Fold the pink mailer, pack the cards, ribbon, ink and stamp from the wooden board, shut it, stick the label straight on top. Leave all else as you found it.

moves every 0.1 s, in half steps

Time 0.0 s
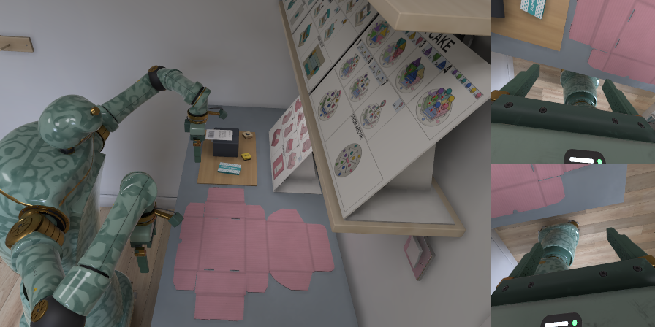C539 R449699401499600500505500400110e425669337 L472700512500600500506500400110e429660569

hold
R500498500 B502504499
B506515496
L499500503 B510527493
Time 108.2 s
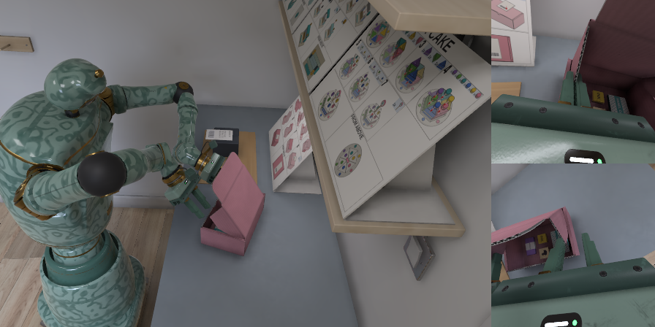C539 R482705441559579482467504406031e436627392 L509720498591532473472499404002e447680580

R498462432483446521500
R522452450479436526500
R540444471477436527535
R552442487479434526500
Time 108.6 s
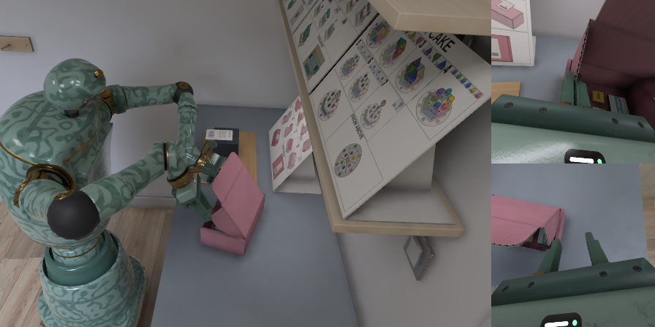C539 R488693432548588496515488402058e428635371 L509720497591532473472499404002e447680580

R553446501480434528500
R549462527479434526500
R542480556479432526500
R535496570479432526500
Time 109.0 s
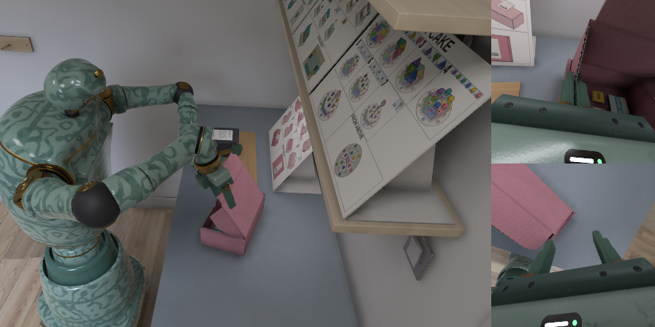C539 R498686440528596503565483426066e436636380 L509720497591532473472499404002e447680580

R530504574481434525500
R527506576481434525500
R527506576481438522500
R527506576487458513500
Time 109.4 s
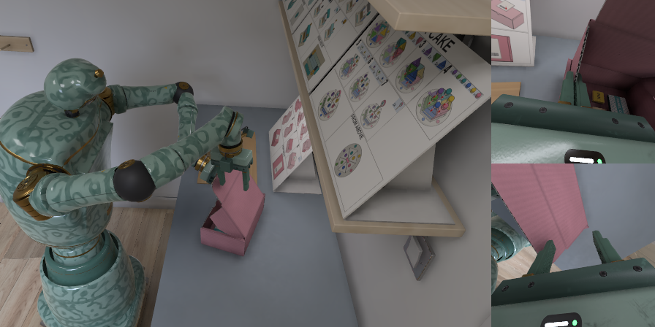C539 R504688457510600498594490466066e449640403 L509720497591532473472499404002e447680580

R525506570494482506500
R516504542
hold
hold
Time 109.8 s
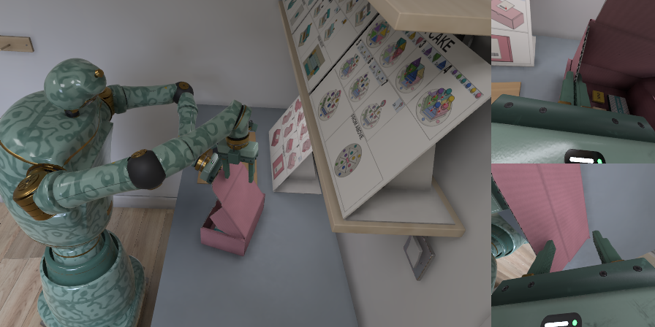C539 R507688465508600497595491471066e452642415 L509720497591532473472499404002e447680580

hold
R500498500
hold
R500498500
hold
R500498500
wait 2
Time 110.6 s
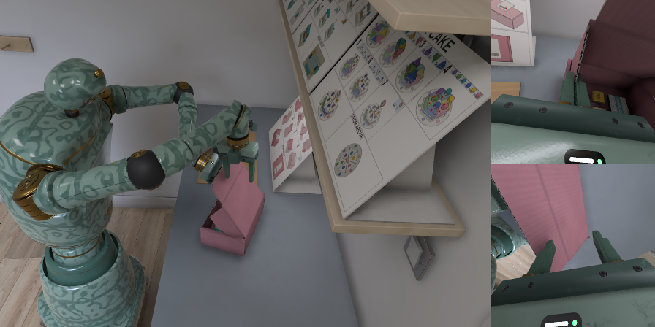C539 R507688465509600497595491470066e452642415 L509720497591532473472499404002e447680580

R486506504
R472516509
R471524510
R474532508
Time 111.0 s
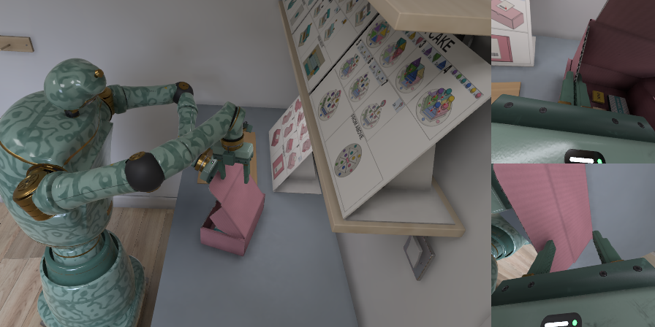C539 R503690466509600497595491470065e452642412 L509720497591532473472499404002e447680580

R478538507
R482542505500498500500
R484544506
R488544503501500504496
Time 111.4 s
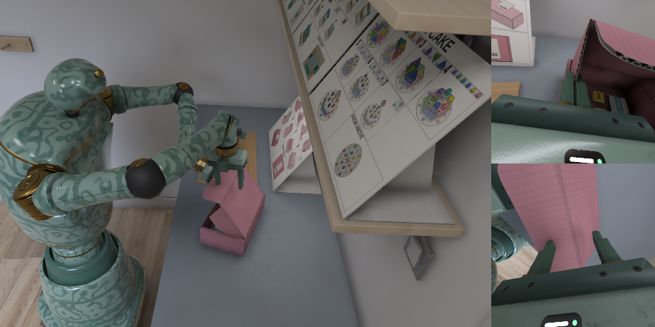C539 R499699467509600497595491470065e452645410 L509721497591531473472499404002e447681580

R494544502506500520500
R502542499511500531493
R506532498503500512500
R508518497494500484494
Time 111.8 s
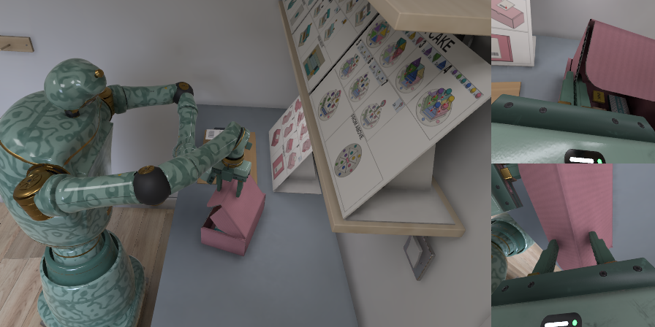C539 R499706467496600501595504470054e455651411 L509721498591532473472499404002e447680580

R507512496491498472500
R505510497490498471494e493486486
R508510497492500474500e493486490
R506508498493500478496e495488496
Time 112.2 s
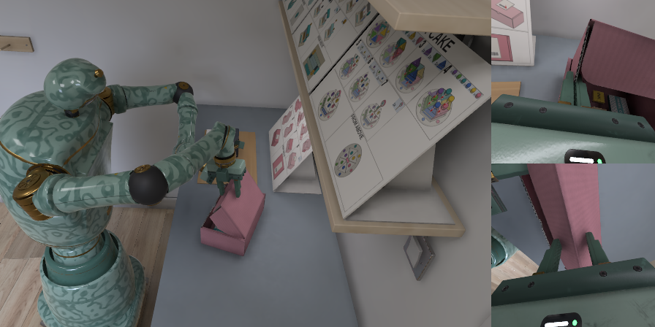C539 R501708467517598495594483471043e453648409 L509721498591532473472499404002e447680580

R505506497495500482500
R503506498496500486500
hold
R502504499499500498500
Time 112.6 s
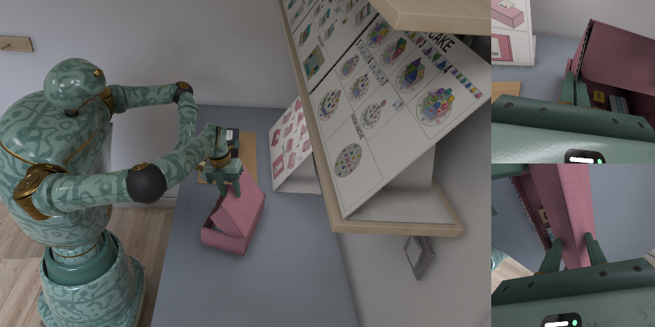C539 R501709467526596492592472471040e453646408 L509721498591533473472499404002e447680579

hold
hold
L499498498500500500526
hold
hold
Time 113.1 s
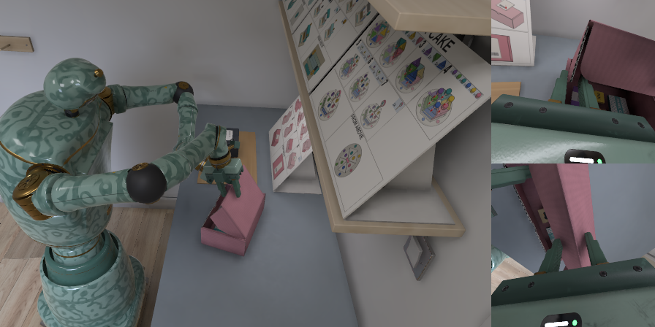C539 R501709467527596492592472471040e453646408 L509720497591533474472499404028e447680579

hold
hold
hold
L487494506
L465486512
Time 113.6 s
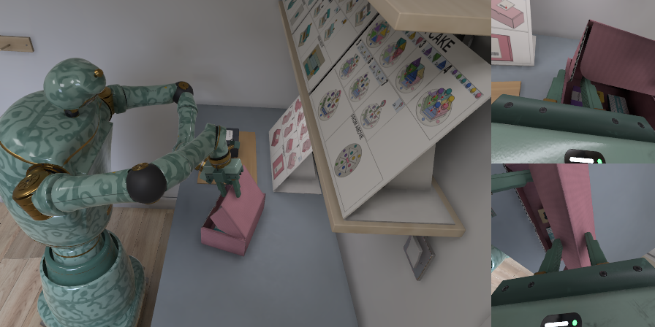C539 R501709467527596492592472471040e453646408 L509720497591533473472499404028e447680580

L449480517
L445480518e486496526
R497506499498500494500 L460478529505504497500e480482535
R489514502493500483500 L486474550517512493500e463462556
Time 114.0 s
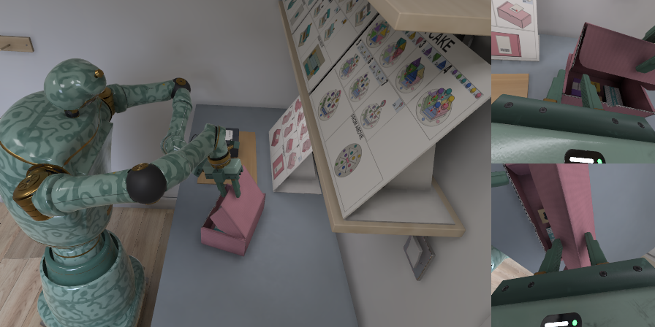C539 R501709467528595492591470471040e453646408 L498716502591532473471500404028e443678587

R484520506491500475500 L503470565525518491500e447452569
R482524505491500472500 L508472569526520488500e439456567
R482526505492500474500 L506474570526518488500e432464564
R483526507493498476500 L502474571526518485500e426474562
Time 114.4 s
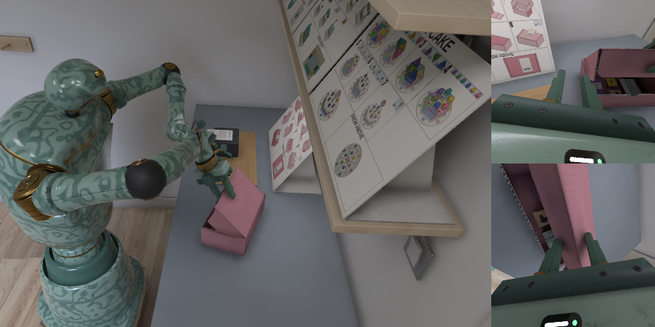C539 R498714468547587485583451474040e452644410 L498710517589531466459521411028e430669601

R483526507493498478503 L495478571526518485508e421484558
R484526506494500480500 L487486571526518485500
R486526504494500484504 L478490572526518485500
R486524504494500487500 L472496569526518485500e400524548
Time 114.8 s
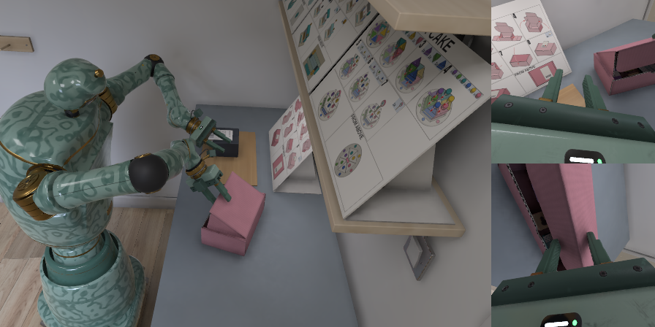C539 R494720469560578482574438477047e453644415 L495706533587528460451544424036e411668613

R488516503498500497497 L467500565525518483500e399536536
R488508503504500514500 L465500567525518483500e399532529
R485504503511500527500 L465498567526516481500
R482506505511500534503 L467498565526516478500
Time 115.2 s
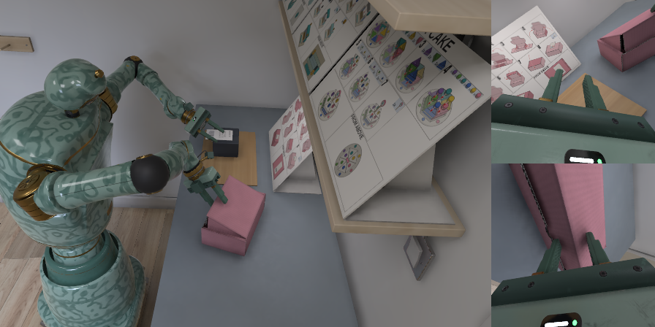C539 R491722469554583483579444475044e453646414 L488706548585526454449563442036e388675620

R474510508510500537511 L468500567528516477500
R465514512511500534500 L465500567528514477500
R466518511511500527520 L465498567528514474500
R477526506506500520500 L468498567530514473500
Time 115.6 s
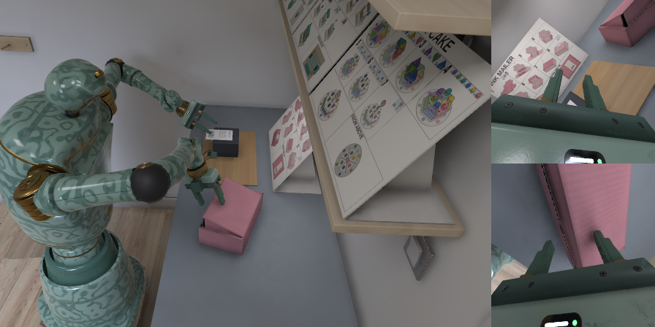C539 R486724471534593489589464472070e454649411 L481707561584522450455580460036e370678620

R491528501503500512500e503514498 L468500567530512473500e437516489
R496528501e506518501 L465500567530512473500
R497524499501500502500 L464500565529512471500
R499520498 L467502565530512470500
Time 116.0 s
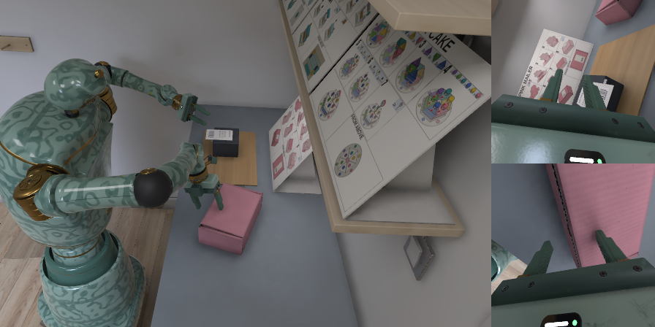C539 R484731472527596492592472471075e455653410 L472707578583516446473596487036e356682616

R500510500 L476498550523510477500
R500504500 L487498523511504491500
hold
L502500499500500500500
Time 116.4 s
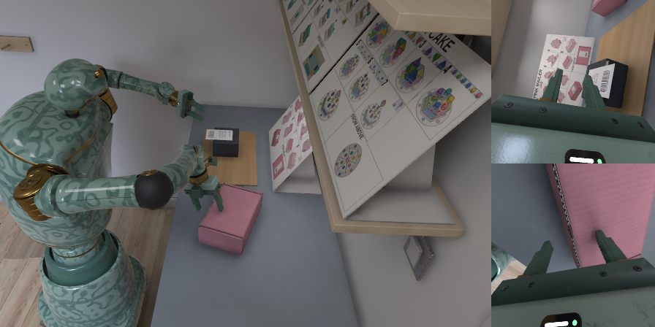C539 R484732472527596492592472471075e456653411 L468707585582514445483599499036e352684615

hold
hold
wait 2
L502498499
hold
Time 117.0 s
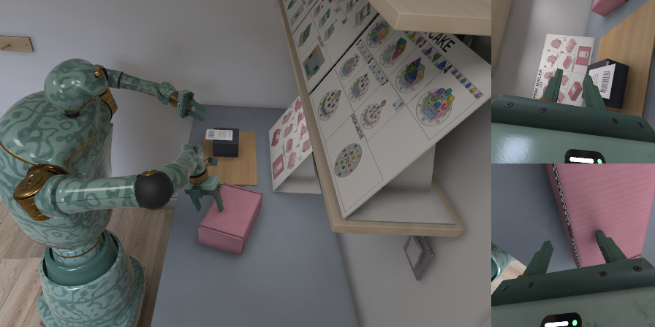C539 R484732472527596492592472471075e456654411 L469707585582514445483598499036e353684615

hold
hold
R509464499513514501460 L494530499
R521428498526530502460 L490562499
R541424497530536502460 L488570501
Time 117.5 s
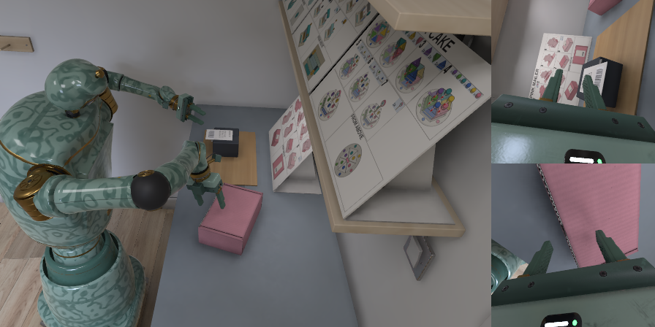C539 R485727472526597496589474463075e454650406 L468712585582514444483598499036e353687615

R563440497528536503500 L491568501500502500500
R577450497528536503500 L508560502e521534498
R580454497529536500474 L526548502e536516507
R579456496529536500500 L526528499e548480518
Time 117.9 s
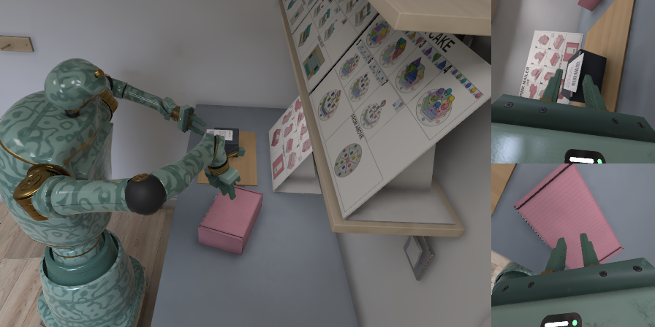C539 R499714472524596510575488435025e453650403 L469726585581513444483599499036e358693615

R574458496529534500500 L522512500e548458521
R547474498516520499500 L517504501e536466514
R514490500506506498500 L512500499e522482507
L503496501e509490503
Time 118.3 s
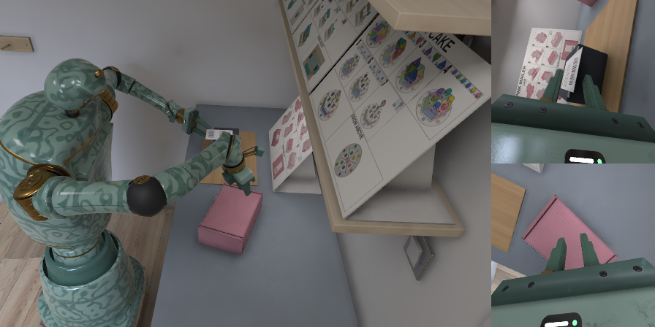C539 R512707471527594520561500421026e453651403 L474728585581514443483598499036e366686618

L499494498500500500464e501492502
R499500498
hold
L498498501
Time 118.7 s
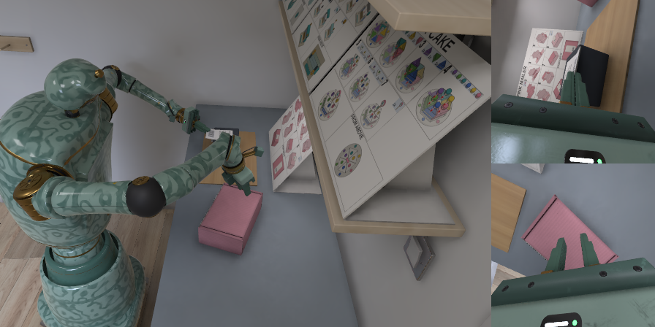C539 R512707471527594521561500421026e453652402 L474728585581514443483599499000e366685618

hold
hold
hold
hold
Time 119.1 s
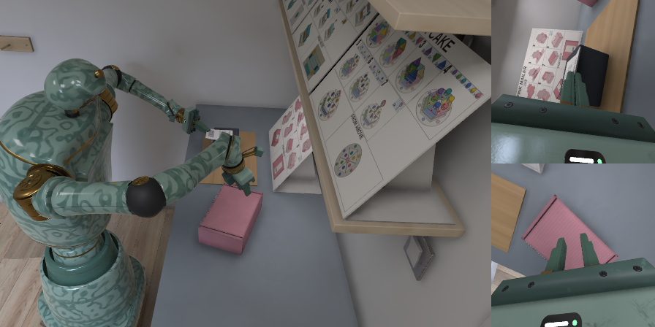C539 R512707471527594521561500421026e453652402 L474728585581514443483599499000e366685618

R497500502
hold
hold
hold
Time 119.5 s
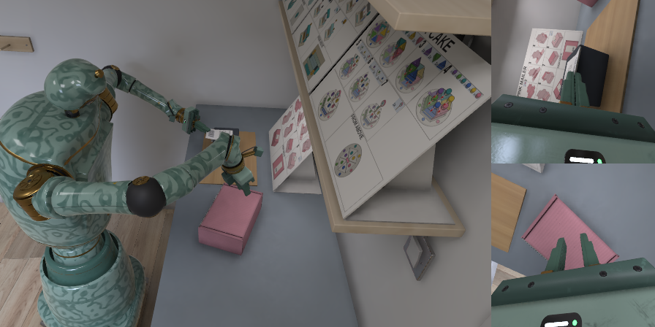C539 R512707472527594521561500421026e453652403 L474728585581514443483599499000e366685618

R491498504 L503472501
R482498509500502500500 L506446501e492476503
L506434498
R496500501 L508434497
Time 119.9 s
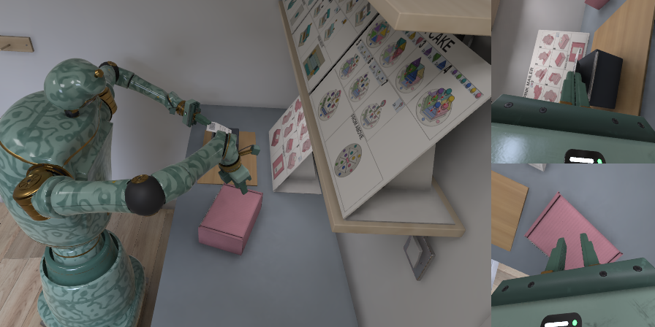C539 R510707473527594521560500420026e453651403 L475717585581514444483598499000e364681618

L511434498
L509438492
L511452455503506498500
L513466415505514497500
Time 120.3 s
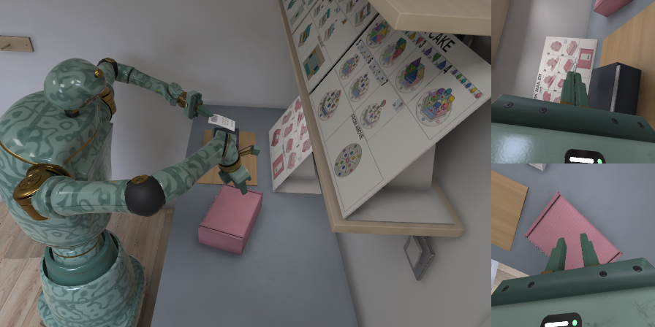C539 R509707473527594521560500420026e453651402 L477706581581514442483599501000e364677619

L515472396505516497500
L515474393505516497500
L514474395505516497500
L512474396507514496500
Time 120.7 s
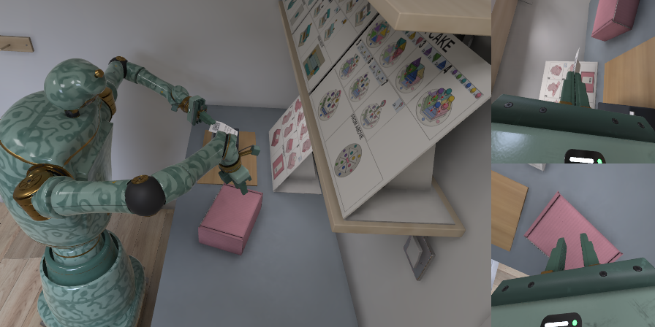C539 R510707473527594521560500420026e453651402 L482699555572515433486599507000e376676620

L512474396506514494500
L514478395503514493500
L514490395501514497500
L514506395501514502500
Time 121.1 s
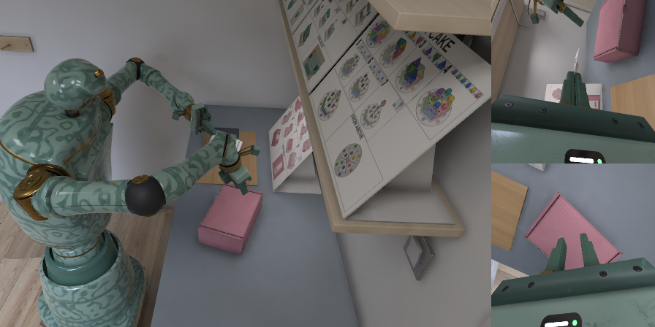C539 R510707473527594521560500420026e453651402 L485696531565515425490599511000e393675619

L513522397501510504500
L514532399500508507500
L514536402498506508500e585552458
L514538402498504508500e581560448
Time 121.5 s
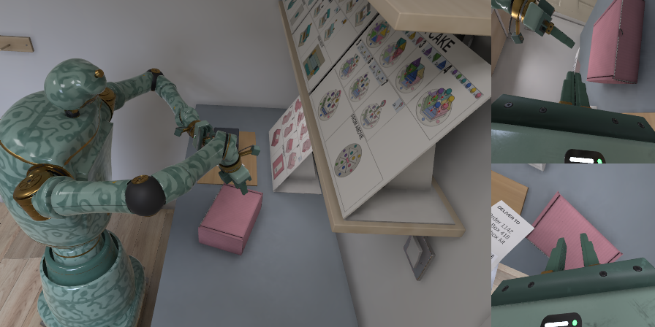C539 R510707473527594521560500420026e453651402 L489703508559518422486598511000e413683612

L514540402497502509500e575562443
L515538401497502509500e569562434
L515538401497498509500e562566427
L513536407494496509500e552564427
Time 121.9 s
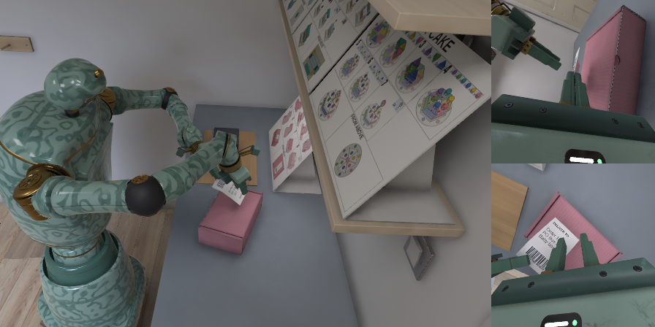C539 R510707473527594521560500420026e453651402 L493712486558519421479597508000e429697597

L508522444e528540452
L503508483
R497496502
hold
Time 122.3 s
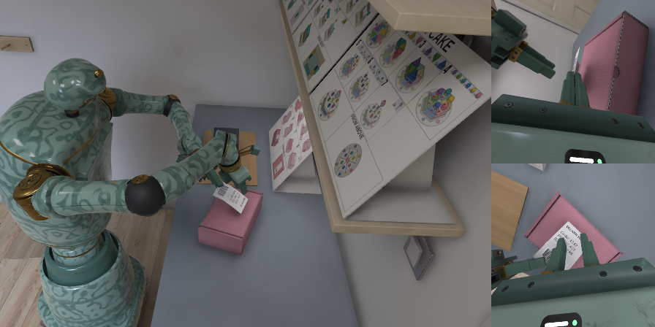C539 R509707473527594521560500420026e453651402 L493714482558519421478597507000e433702591

hold
hold
L498500501
hold
hold
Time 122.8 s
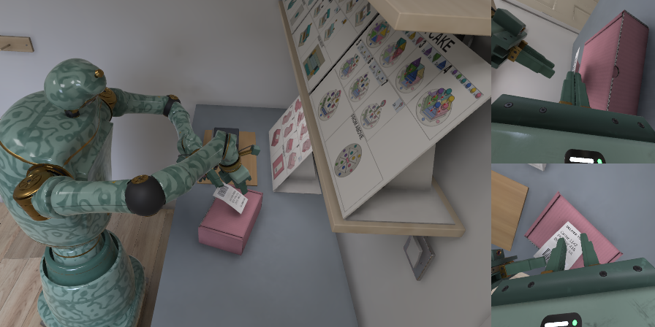C539 R509707473527594521560500420026e453651402 L494714482558519421478597507000e432702591

hold
R497526499 L500512500
R497554499 L500526500
R497564499 L502532499
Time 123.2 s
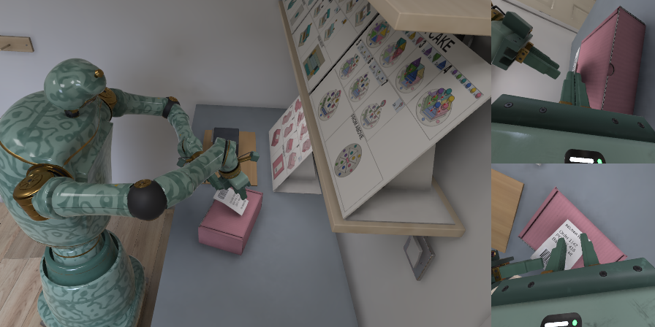C539 R509715473527594521560500420026e454654402 L494718482558519421477597507000e432704591

R496558501 L502532499
R496552501 L502532499
R497546499 L502530499
R500538500 L500518500
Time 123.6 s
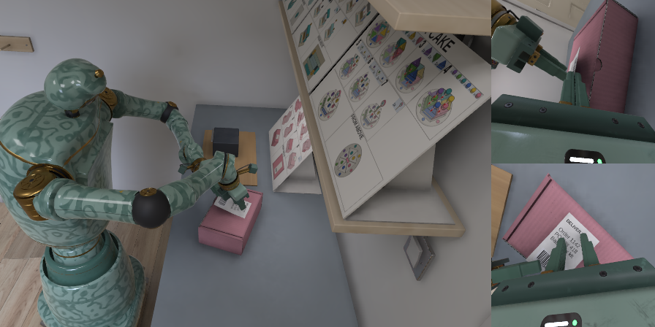C539 R509726473527594520560500420026e455660402 L494725482558519421478597507000e430709590

R498530501
R498516501 L497498499
R499512498 L497496499500500500514
R499512498 L499492498
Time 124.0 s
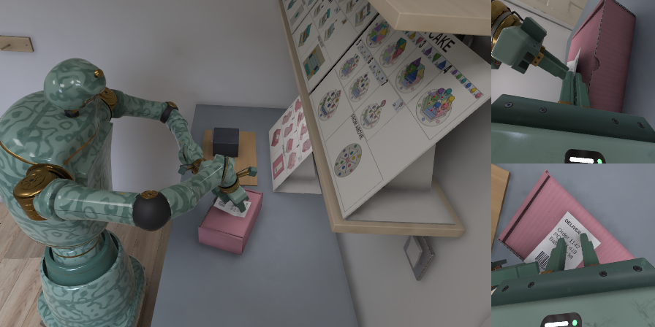C539 R509728473527594521560501420026e455662402 L494725482558520421477597507014e430709589

L499488498
R500508500497500499500
L497498502
L486500507
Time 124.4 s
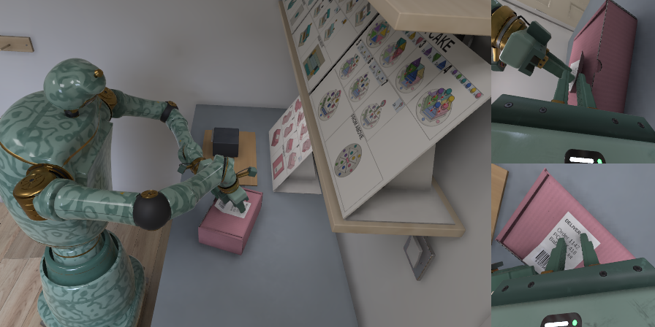C539 R509728473528594520560500420026e456662402 L493724482558519421477597507014e430709590

L472498512
L463496513
R500502500 L464492514
R497488499e498486501 L472474533
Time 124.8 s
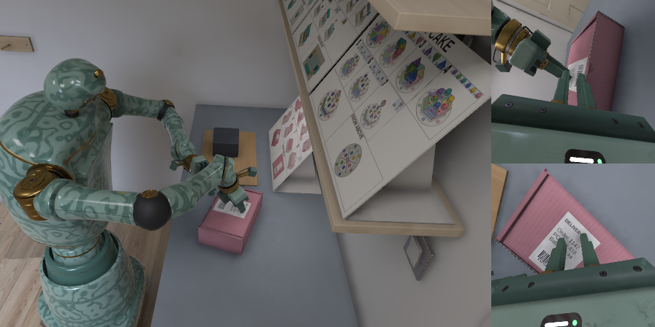C539 R509728473527594520560499420026e456662402 L486723485558519421477597507014e425709594

R492472503 L483456554500500500540
R478468507 L499456570500500500540
R466480511 L513468578500500500534
R461492514 L523476581
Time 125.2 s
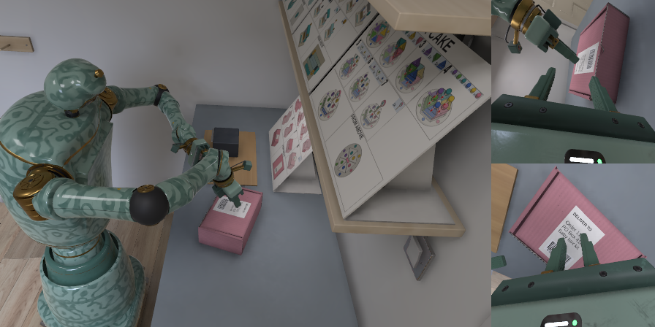C539 R504723474528594520560499420026e455657402 L487714501559520421477597507060e419698605

R461500514 L525478584
R466510511 L525478584
R472518509 L522478577
R484526506 L515486548
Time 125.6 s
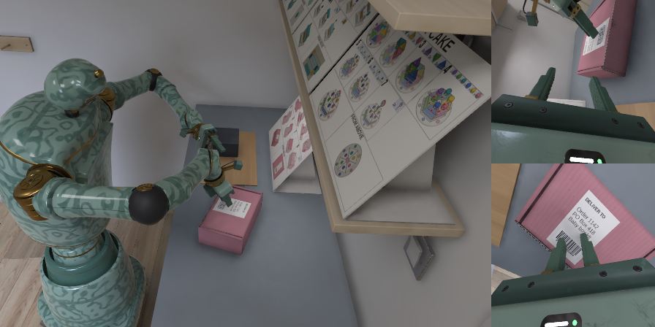C539 R497726477528594520560499420026e454656401 L492710519559519421477597507060e411684613

R494526502
R499516498 L500500500
hold
R499504498
hold
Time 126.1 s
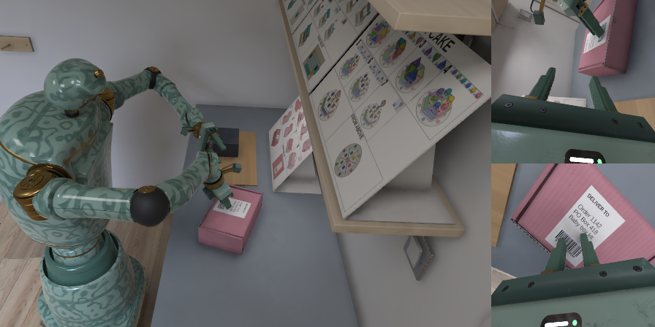C539 R497729477528594520560499420026e455658402 L492710519558520421477597507060e411682613

hold
hold
R499464498
R497424495500500500534
R488412479
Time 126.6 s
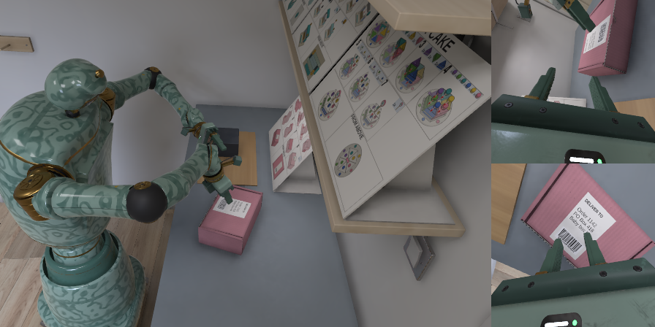C539 R496719476528594520560499420052e453654400 L492710519558520421477597507060e411682613

R476424461
R467446440e464464440
R460464426e457474428
R454472420
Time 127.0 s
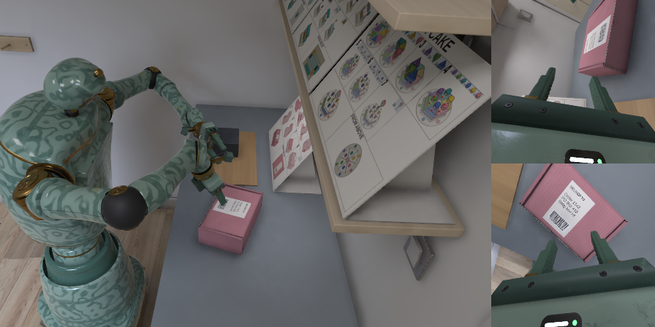C539 R489708462528594520560499420060e446646388 L492710519558520421477597507060e411682613

R453478418
R456476419
R456478419
R454478417
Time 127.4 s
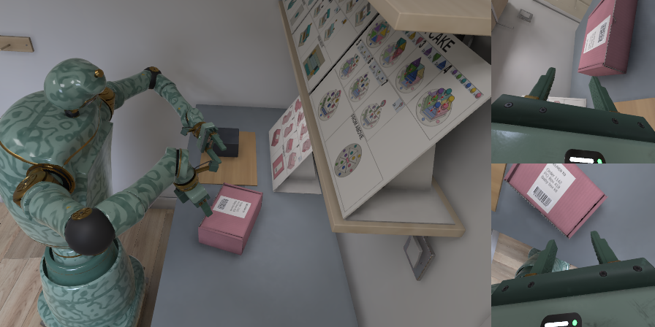C539 R479703444528594521561499420060e434646370 L492710519558520421477597507060e411682613

R456478423
R472486454
R490496485
hold
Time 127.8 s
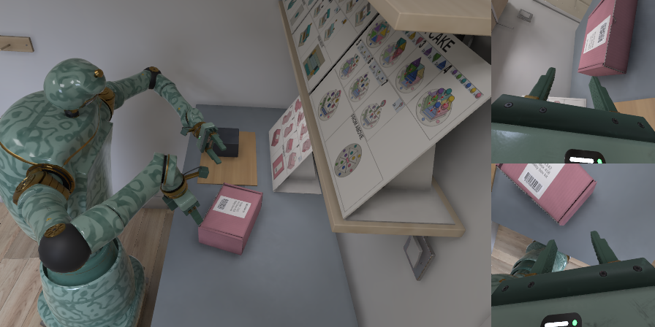C539 R474700436528594521561499420060e425648362 L492710519558520421477597507060e411682613

hold
hold
hold
R499500498
hold
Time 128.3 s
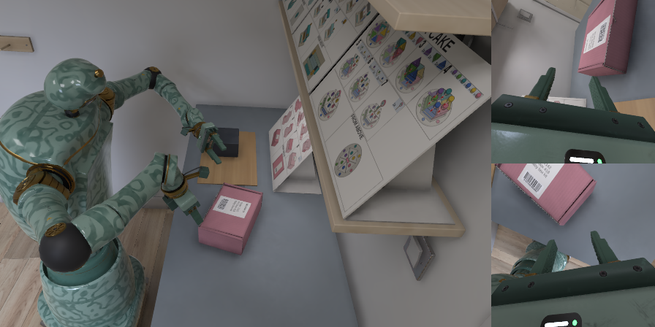C539 R475701436528594520561499420060e425648362 L492710519558520421477597507060e411682613

hold
R499498498
hold
hold
